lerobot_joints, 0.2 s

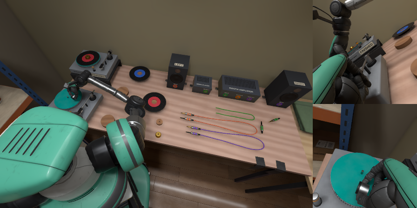R joints 60 25 -47 84 64 -67 16, 576 -5 117, -16 31 -94, 85 52 3, 10, tips 15 29 124, 15 64 125, 7 44 67, -10 40 59, -21 40 54. L joints 34 50 -64 134 -9 -44 60, 416 -6 85, 46 -33 -82, -67 48 -57, 0, tips 21 -44 80, 18 -48 125, 6 -44 75, -10 -40 66, -22 -39 60. Torso joints 277. Base. Camera -183 -217 913, 49 -26 -84, -46 -89 1
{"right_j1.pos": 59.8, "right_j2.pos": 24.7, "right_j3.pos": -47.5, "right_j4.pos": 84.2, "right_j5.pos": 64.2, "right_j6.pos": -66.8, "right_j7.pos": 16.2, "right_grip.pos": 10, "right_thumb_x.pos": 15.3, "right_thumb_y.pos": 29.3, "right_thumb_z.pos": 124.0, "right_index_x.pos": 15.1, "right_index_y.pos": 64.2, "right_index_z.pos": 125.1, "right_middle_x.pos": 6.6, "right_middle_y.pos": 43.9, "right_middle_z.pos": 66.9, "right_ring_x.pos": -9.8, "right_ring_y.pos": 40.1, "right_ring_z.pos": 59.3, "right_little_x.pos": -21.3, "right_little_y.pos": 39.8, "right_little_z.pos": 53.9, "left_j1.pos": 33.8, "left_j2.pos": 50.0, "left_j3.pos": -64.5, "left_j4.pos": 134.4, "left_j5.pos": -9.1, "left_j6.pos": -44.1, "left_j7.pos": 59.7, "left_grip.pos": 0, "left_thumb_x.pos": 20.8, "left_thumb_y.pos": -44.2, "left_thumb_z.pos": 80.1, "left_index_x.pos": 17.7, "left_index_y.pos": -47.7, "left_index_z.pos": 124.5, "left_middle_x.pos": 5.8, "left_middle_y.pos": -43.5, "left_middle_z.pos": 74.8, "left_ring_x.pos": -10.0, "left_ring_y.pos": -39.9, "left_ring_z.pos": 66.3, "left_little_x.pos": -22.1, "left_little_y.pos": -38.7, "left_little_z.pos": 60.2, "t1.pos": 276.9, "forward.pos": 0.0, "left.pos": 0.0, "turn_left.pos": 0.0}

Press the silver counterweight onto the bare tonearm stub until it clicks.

{"right_j1.pos": 59.7, "right_j2.pos": 28.9, "right_j3.pos": -42.7, "right_j4.pos": 84.0, "right_j5.pos": 71.7, "right_j6.pos": -67.5, "right_j7.pos": 6.4, "right_grip.pos": 0, "right_thumb_x.pos": 17.3, "right_thumb_y.pos": 50.2, "right_thumb_z.pos": 117.0, "right_index_x.pos": 18.3, "right_index_y.pos": 43.8, "right_index_z.pos": 117.7, "right_middle_x.pos": 6.6, "right_middle_y.pos": 43.9, "right_middle_z.pos": 64.4, "right_ring_x.pos": -9.8, "right_ring_y.pos": 40.7, "right_ring_z.pos": 57.5, "right_little_x.pos": -21.0, "right_little_y.pos": 40.3, "right_little_z.pos": 52.8, "left_j1.pos": 33.9, "left_j2.pos": 50.0, "left_j3.pos": -64.5, "left_j4.pos": 134.4, "left_j5.pos": -9.0, "left_j6.pos": -44.2, "left_j7.pos": 59.7, "left_grip.pos": 0, "left_thumb_x.pos": 20.7, "left_thumb_y.pos": -44.3, "left_thumb_z.pos": 80.1, "left_index_x.pos": 17.5, "left_index_y.pos": -47.3, "left_index_z.pos": 124.2, "left_middle_x.pos": 5.8, "left_middle_y.pos": -43.3, "left_middle_z.pos": 75.0, "left_ring_x.pos": -9.9, "left_ring_y.pos": -39.9, "left_ring_z.pos": 66.2, "left_little_x.pos": -22.0, "left_little_y.pos": -38.7, "left_little_z.pos": 60.1, "t1.pos": 276.9, "forward.pos": 0.0, "left.pos": 0.0, "turn_left.pos": 0.0}
